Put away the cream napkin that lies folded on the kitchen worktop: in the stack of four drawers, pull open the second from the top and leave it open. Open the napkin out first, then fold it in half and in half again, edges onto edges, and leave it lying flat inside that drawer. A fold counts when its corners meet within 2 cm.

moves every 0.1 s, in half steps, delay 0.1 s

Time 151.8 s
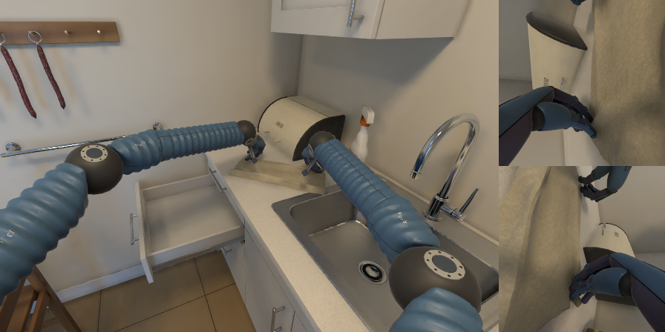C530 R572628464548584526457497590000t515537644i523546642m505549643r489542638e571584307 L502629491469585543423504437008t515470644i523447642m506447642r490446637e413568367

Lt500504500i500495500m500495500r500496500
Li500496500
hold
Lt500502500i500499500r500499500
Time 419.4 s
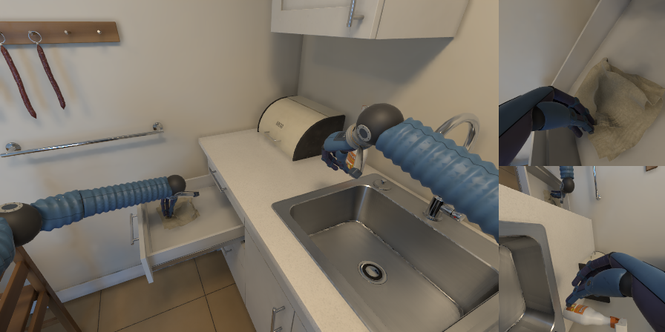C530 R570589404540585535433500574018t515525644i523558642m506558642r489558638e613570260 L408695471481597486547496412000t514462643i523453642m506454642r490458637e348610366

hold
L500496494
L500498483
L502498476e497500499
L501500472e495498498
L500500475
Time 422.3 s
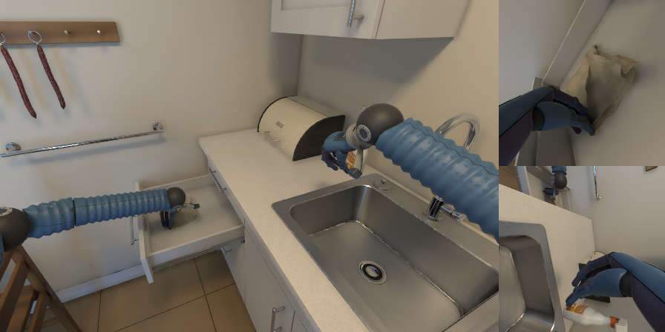C530 R570590404540585535433500574018t515525644i523558642m506558642r489558638e613570260 L410701458481597486547496412001t515466644i523450642m506450642r490450637e342611364

L502486493t500505500i500495500m500495500r500495500
L501482496t500501500i500499500m500499500r500498500
L501476497t500504500i500496500m500496500r500496500
L501472497t500507500i500494500m500494500r500494500
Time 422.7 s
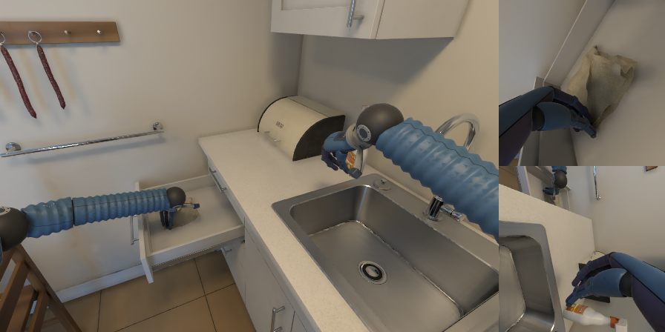C530 R570590404540585535433500574018t515525644i523558642m506558642r489558638e613569260 L410699457481597486547496412008t515470644i523447642m506447642r490446637e341611363

L501478497t500510500i500490500m500490500r500491500e508492504
Lt500509500i500492500m500492500r500492500
hold
hold
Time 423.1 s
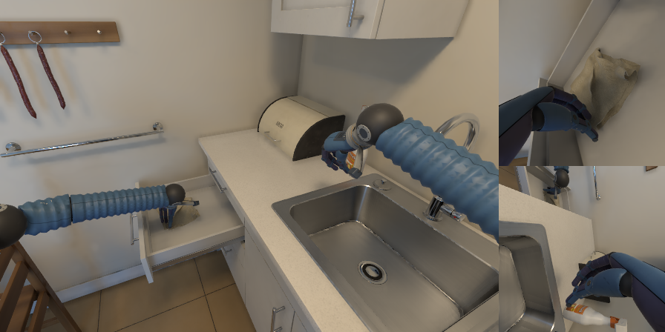C530 R570589404540585535433500574018t515525644i523558642m506558642r489558638e613569260 L410696457481597486547496412025t515477644i523438642m506438642r490437637e340609363

L499484498t500502500
L500472500t500503500i500499500m500499500r500499500
L498468505502504499500t500506500i500496500m500496500r500496500
L493472511502508499500t500508500i500492500m500492500r500492500
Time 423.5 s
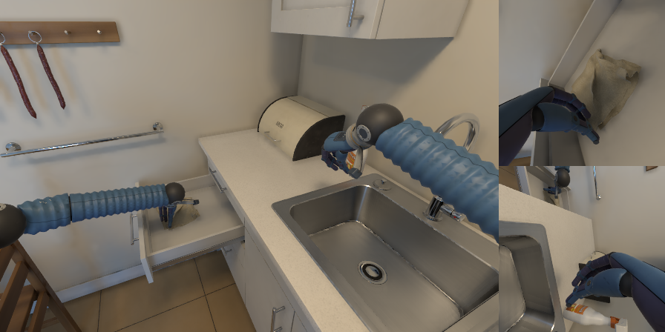C530 R570590404540585535433500574018t515525644i523558642m506558642r489558638e613570260 L410694457481597486547496412030t515481644i523436642m506436642r490435637e340608363

L484478522504516499500t500510499i500490500m500490500r500490500
L479486532506522498500t500509499i500491500m500491500r500491500
L474492541506528498500
L475492544507530496500e488498496
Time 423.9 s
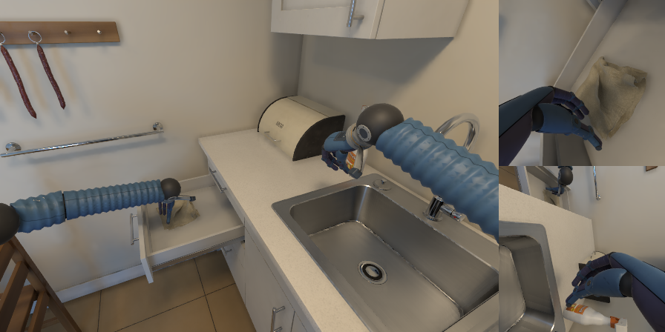C530 R570590404540585535433500574018t515525644i523558642m506558642r489558638e613570260 L407690462481598491537498407051t515491644i523425642m506425642r490425637e337606362

L474492543507528496500
L475490538508526497500
L481494530506520498500
L488494519504514499500
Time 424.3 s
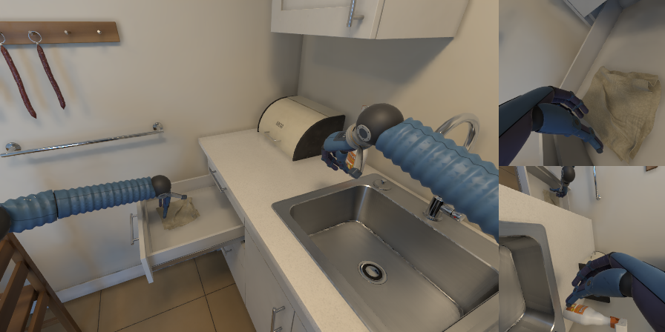C530 R570590404540585535433500574018t515525644i523558642m506558642r489558638e613570260 L402689472482598499517502401055t515494644i523423642m506423642r490422637e333605361

L494496508502508499500
hold
hold
L499494498
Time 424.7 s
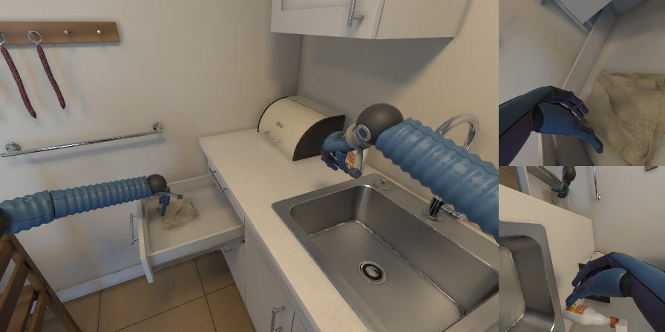C530 R570590404540585535433500574018t515525644i523558642m506558642r489558638e613570260 L400689475482598501510503401056t515494644i523423642m506423642r490422637e331606360

Lt500502500i500499500m500499500r500499500
L501494497500504500500t500506499i500495500m500495500r500495500
L504496494499508498500t500509499i500492500m500492500r500492500
L508496491499516496500i500492500m500492500r500492500
L509496490498524494500
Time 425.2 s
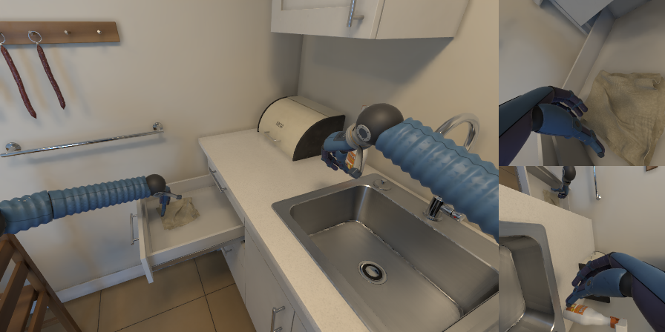C530 R570590404540585535433500574018t515525644i523558642m506558642r489558638e613570260 L401689475483599502506503400069t515501643i523417642m506417642r489416637e331606360

L511496488497530492500t500502499
L514496487497532491500e487500494
L513496487497534491500
L513494489497534492500
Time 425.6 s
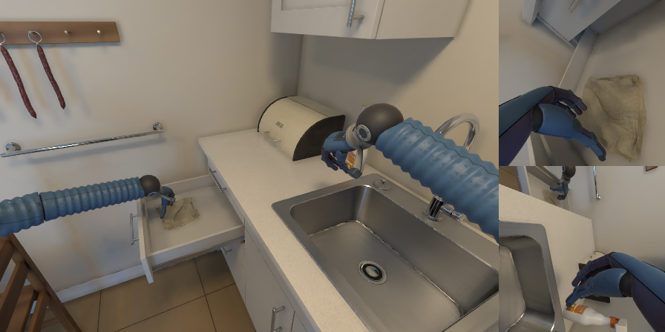C530 R570589404540585535433500574018t515525644i523558642m506558642r489558638e613570260 L403690473489599502484501401075t515503642i523414642m506414642r489413637e326606358

L513498487496534493500
L514496487495534491500
L513496487495534491500
L513498487497534492500
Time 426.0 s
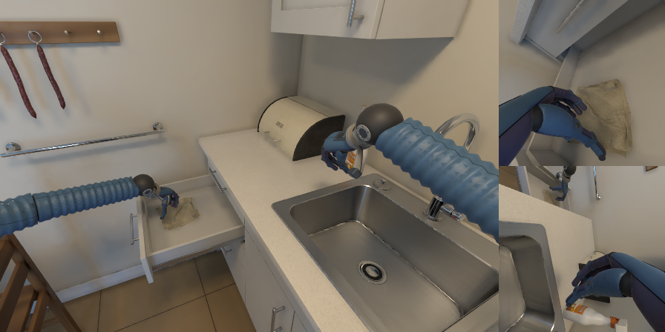C530 R570590404540585535433500574018t515525644i523558642m506558642r489558638e613570260 L407690470495600501460499409074t515503642i523414642m506414642r489413637e323606356

L513498487497532492500
L513496487495532491500e507512502
L513496487495534491500
L515496488497534492500
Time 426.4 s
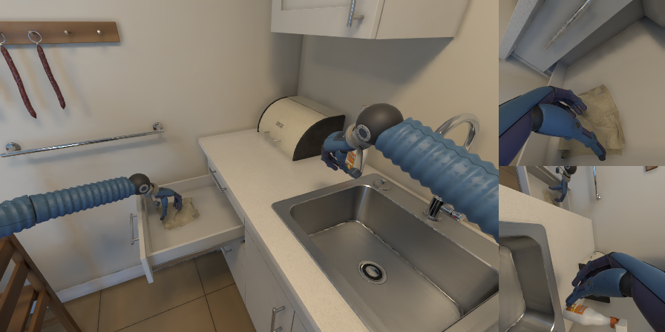C530 R570590404540585535433500574018t515525644i523558642m506558642r489558638e613570260 L409690468501600499439500421074t515503642i523414642m506414642r489413637e322608355

L515498488497534492500
L513498487497534492500
L509504489496528493500
L505508490496520495500
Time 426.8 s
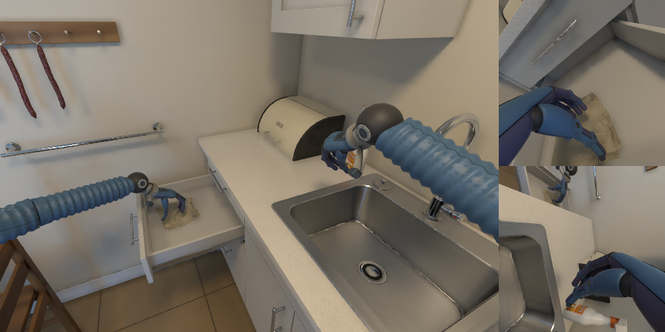C530 R570590404540585535433500574018t515525644i523558642m506558642r489558638e613570260 L412691466506600496421502438074t515503642i523414642m506414642r489413637e323613355

L501512491499512498500
L498514494500504500500
L498516494
L498516494
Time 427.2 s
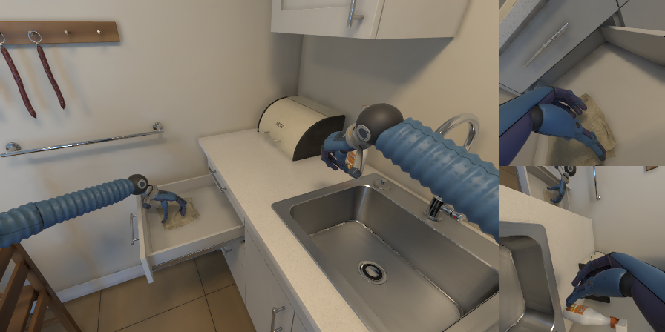C530 R570589404540585535433500574018t515525644i523558642m506558642r489558638e613570260 L412694465507600494417502444074t515503642i523414642m506414642r489413637e324616355

L499508496e513506506
hold
hold
L501496496
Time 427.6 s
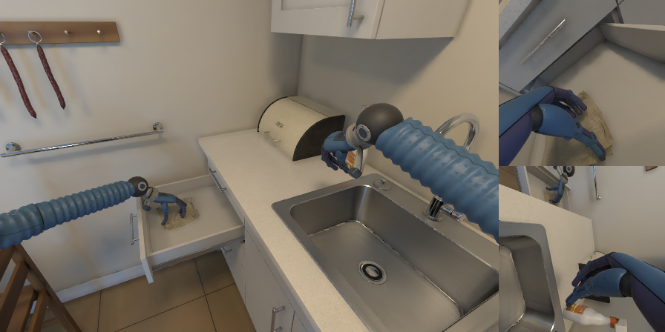C530 R570589404540585535433500574018t515525644i523558642m506558642r489558638e613570260 L412696464507600494417502444074t515503642i523414642m506414642r489413637e324617355

hold
L501500497
L501506497
L502508495
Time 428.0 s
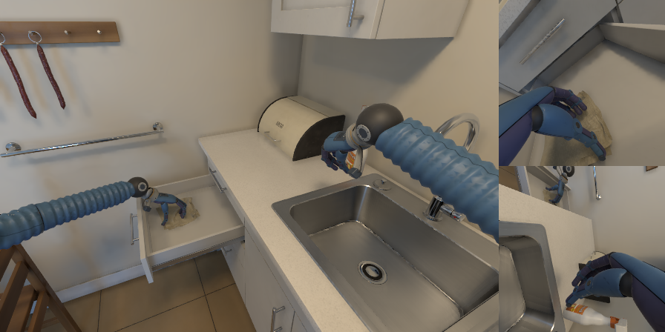C530 R570590404540585535433500574018t515525644i523558642m506558642r489558638e613570260 L412697464507600494417502444074t515503642i523414642m506414642r489413637e324617355

L502508495
L503508497
L501508497
L501504497
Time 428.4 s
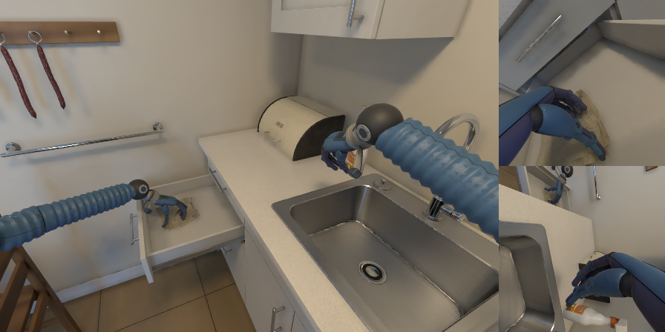C530 R570590404540585535433500574018t515525644i523558642m506558642r489558638e613570260 L412700464507600494417502444074t515503642i523414642m506414642r489413637e325618355

hold
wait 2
L499496498
L502500499
L502502499
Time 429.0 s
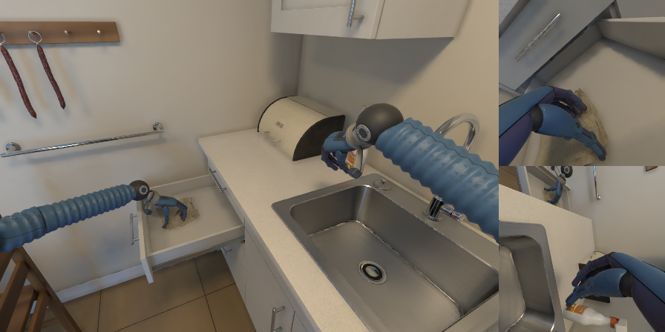C530 R570589404540585535433500574018t515525644i523558642m506558642r489558638e613570260 L412701464507600494417502444074t515503642i523414642m506414642r489413637e325619355

L502502499
L499500498
L501500497
L499502498
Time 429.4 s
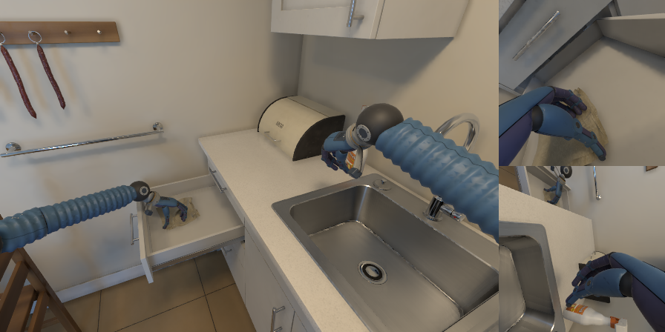C530 R570590404540585535433500574018t515525644i523558642m506558642r489558638e613570260 L412702464507600494417502444074t515503642i523414642m506414642r489413637e326620355

hold
Lm499500501
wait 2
L503502497498498501500t500499500i500501500r500503500
L505502496498494501500t500495501i500503500m500501500r500506500
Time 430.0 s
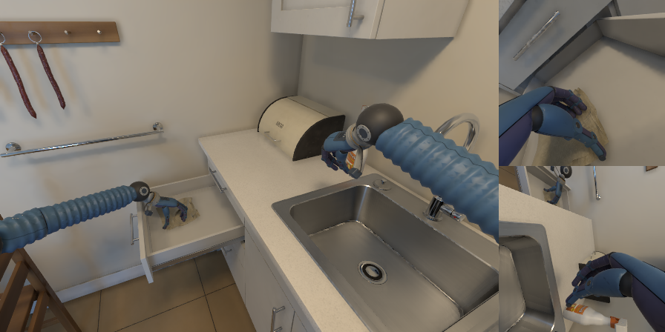C530 R570590404540585535433500574018t515525644i523558642m506558642r489558638e613570260 L412702464507600495417503444074t515503642i523414642m506414642r489413637e326620355

L506502498499490503500t500491502i500505499m500502500
L506500498499490503500t500489502i500507499m500503500r500504500
L505500496501490502500t500489502i499506499m500504500r500503500
L505502496500490500500t500490502i499505500m500505500r500504500
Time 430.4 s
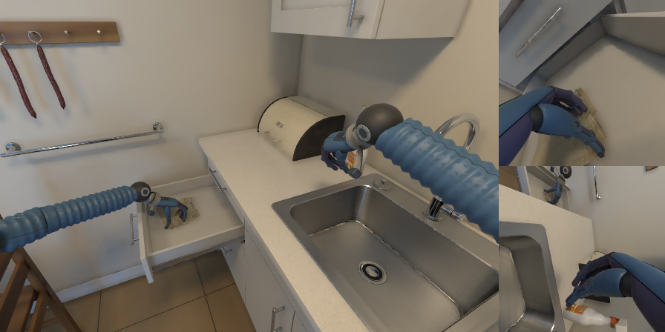C530 R570590404540585535433500574018t515525644i523558642m506558642r489558638e613570260 L413702464507600494420502440065t515497643i523419641m506416641r490419637e326619355

Li500504500m500505500r500505500
Lt501496501r500505500
L503502497m500502501r500504500
Lt501498500i500500501r500503500
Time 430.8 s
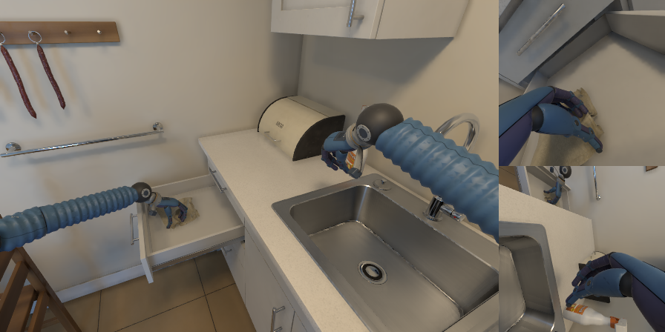C530 R570589404540585535433500574018t515525644i523558642m506558642r489558638e613570260 L414702464507600494423502436054t514493644i523425641m506422641r490424637e326618355

Lt501499500i500499501
L501502496
L501496496t501500500i500499500r500499500
L501492496t500502500i500497500m500498501r500495500
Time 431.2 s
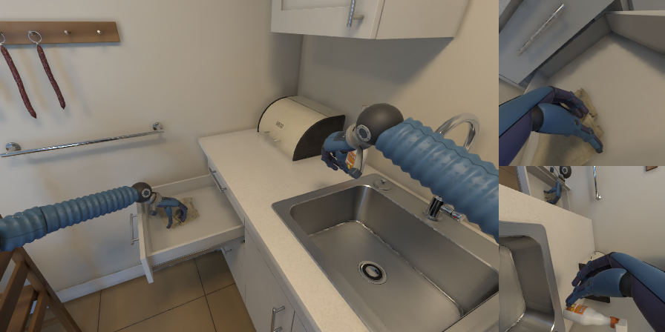C530 R570590404540585535433500574018t515525644i523558642m506558642r489558638e613570260 L414702464507600494423502436055t514493644i523424642m506423642r490427637e326618355

L501486496t500504499i500496500m500497500r500492500
L501482496t500502500i500499500m500499500r500496500
L501474497t500502500i500499500r500497500
L503472497t500499500i500502500m500502500r500501500
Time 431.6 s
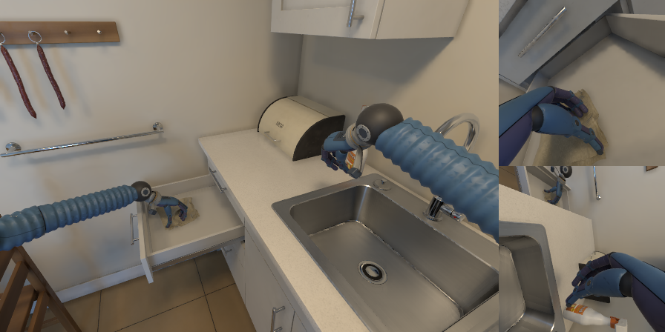C530 R570589404540585535433500574018t515525644i523558642m506558642r489558638e613570260 L414700464507600494423502436060t515496643i523421642m506421642r490421637e325618355

L505470496500504500500t500497501m500501500r500504500
L508474493500508500500t500492501i500504499r500505500
L516482492501516502500t500501500i501500500r500499500
L522492490501524502500t500502499i500499500r500498500e530508515
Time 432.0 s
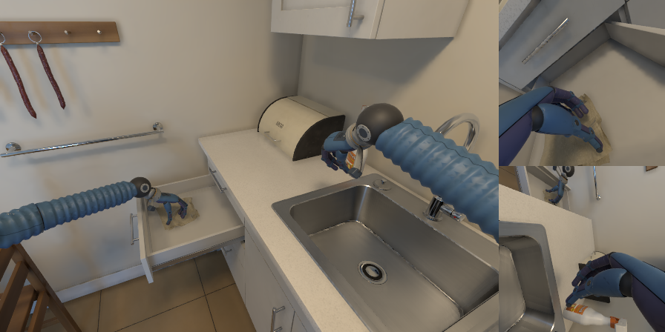C530 R570589404540585535433500574018t515525644i523558642m506558642r489558638e613570260 L415695463506600494420502439053t515491644i523424642m506422642r490425637e324616355

L526498489501530502500t500504499
L523498492501530502500
L518496492501522502500
L513496494503514501500
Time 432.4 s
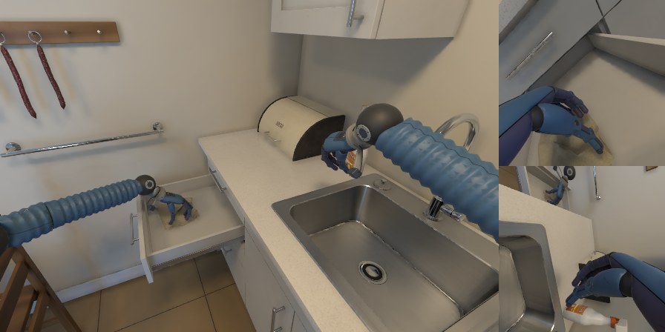C530 R570590405540585535433500574018t515525644i523558642m506558642r489558638e613570260 L420695462504600494410501457057t515494644i523423642m506422642r490422637e329618357

L505494496500508500500
hold
L501496497500500500500
L501496497
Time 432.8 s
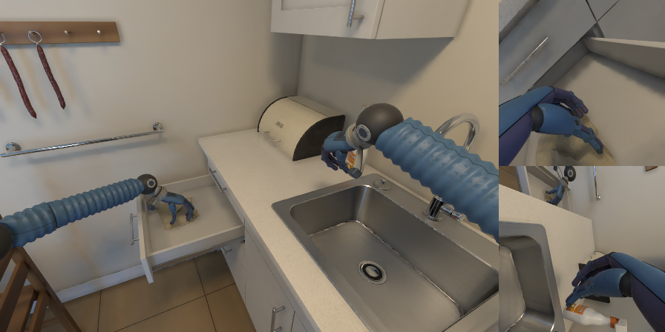C530 R570589404540585535433500574018t515525644i523558642m506558642r489558638e613570260 L421695461503600493408501462057t515494644i523423642m506422642r490422637e331619358

Lt500502500i500498500m500499500r500498500
L500498500501496502500t500506499i500495500m500495500r500494500
L500502500501494502500t500509498i500492500m500492500r500491500
L500504500500492500500t500509498i500491500m500491500r500491500
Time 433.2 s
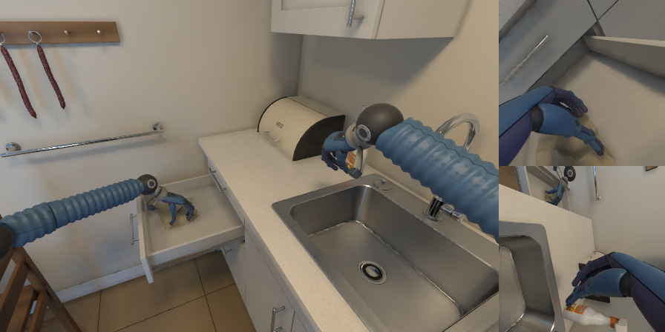C530 R570589404540585535433500574018t515525644i523558642m506558642r489558638e613570260 L421696461503600494408500460064t515498643i523419642m506419642r490418637e331619358

L498504501500494500500
L498506501
L500506500502498499500
L501508497
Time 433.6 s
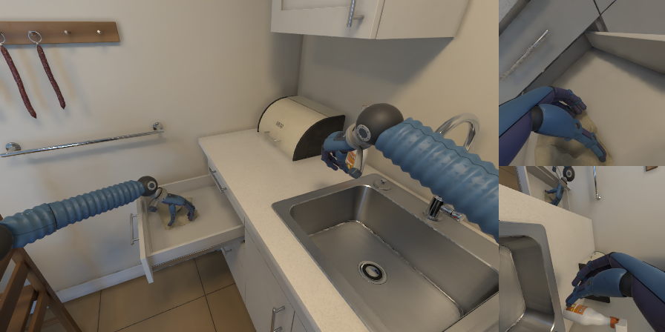C530 R570589404540585535433500574018t515525644i523558642m506558642r489558638e613570260 L421698462503600494410500457078t515505642i523412642m506412642r489411637e331619358

L501508497
L501508497
L501506497
L501502497
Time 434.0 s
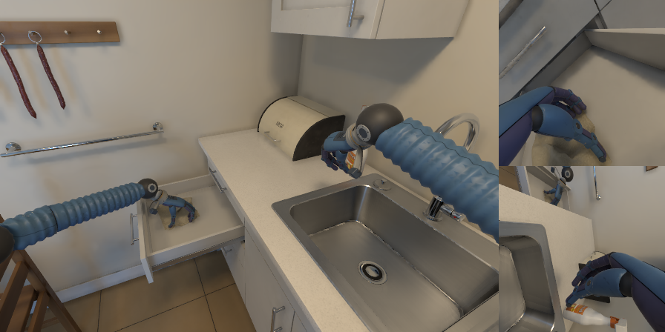C530 R570590404540585535433500574018t515525644i523558642m506558642r489558638e613570260 L421700462504600494410501456078t515505642i523412642m506412642r489411637e331620357

hold
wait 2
L499498498
L499500498
L499502498
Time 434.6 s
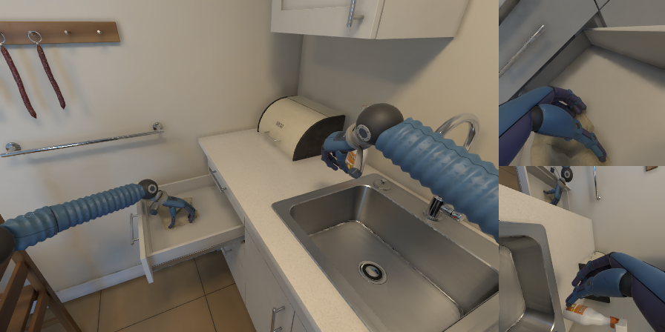C530 R570589404540585535433500574018t515525644i523558642m506558642r489558638e613570260 L421701462503600494410501456078t515505642i523412642m506412642r489411637e331621357

L499502498
L499502498
L501502497
L501504497
Lt501502500
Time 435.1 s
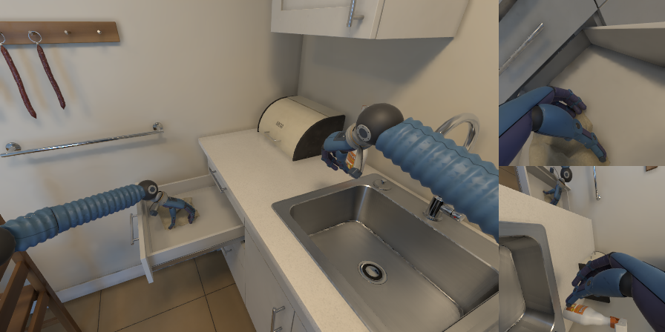C530 R570589404540585535433500574018t515525644i523558642m506558642r489558638e613570260 L421702462504600495410501456078t515505642i523412642m506412642r489411637e331622357

L499502498
Lm500499501
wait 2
L497502497t500501499i500498500m499496501r500498500
Lt500502499i500497500m499495501r500497500
L494502496t500503499i500497500m499494501r500497500
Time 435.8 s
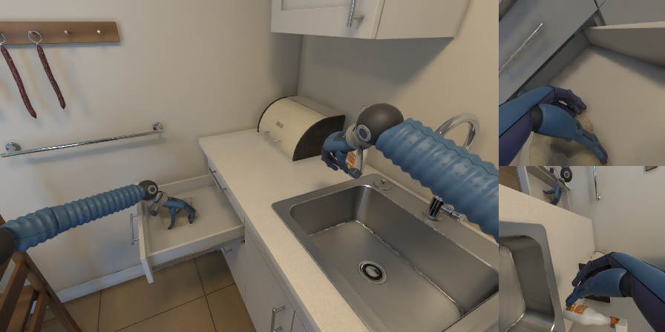C530 R570590404540585535433500574018t515525644i523558642m506558642r489558638e613570260 L420702462504600495410501456082t515507641i523411642m506411642r489410637e331622357

Lt500502499i500499500r500499500
L494502496t500505502i500498500m500494501r500497500
L494502496500502500500t500503500i500499500r500499500
Lt499505501i500496500m500493501r500497500
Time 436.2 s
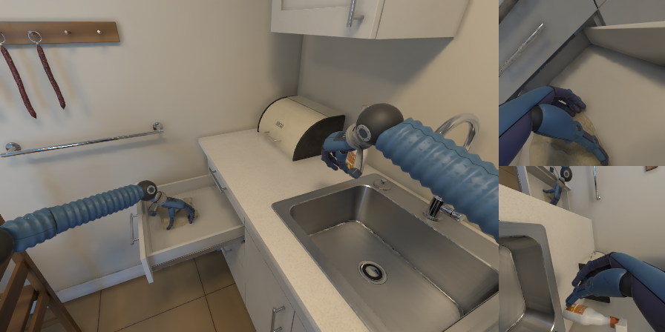C530 R570589404540585535433500574018t515525644i523558642m506558642r489558638e613570260 L419702462504600495410501456089t515511642i523408642m506406642r489407637e331622357

L496504495t499509494i500497500
Lt499506495r500498500
L497504497t500502496
Lt500497502
